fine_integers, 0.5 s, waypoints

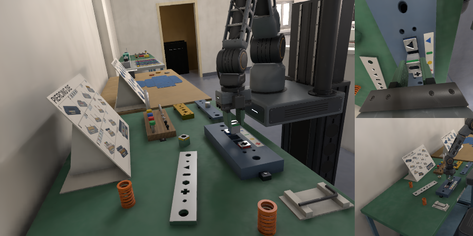R 315 235 91, -1 0 -100, -100 0 1, 30. Base. Camera 592 870 371, -14 -93 -34, -98 19 -11
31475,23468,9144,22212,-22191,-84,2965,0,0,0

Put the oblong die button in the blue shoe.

31469,23590,7964,22241,-22203,-113,119,1,0,3
